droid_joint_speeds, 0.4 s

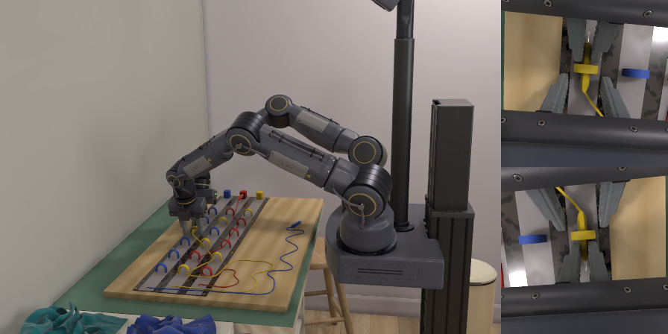R joints 10 63 27 67 -28 55 -70, 606 -77 841, 1 37 -93, 100 -2 0, 10. L joints -12 68 6 59 -4 53 -75, 607 -34 842, 0 -37 -93, -100 2 -1, 41. Torso joints 509. Base. Camera 64 1595 1478, 20 -95 -25, -98 -20 -3

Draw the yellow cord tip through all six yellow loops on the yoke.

[0.21, -0.07, 0.08, 0.03, -0.04, 0.07, -0.13, 0.99, -0.17, 0.13, 0.00, -0.18, 0.00, 0.04, 0.16, 0.63, -0.004, 0.000, 0.000, 0.000]
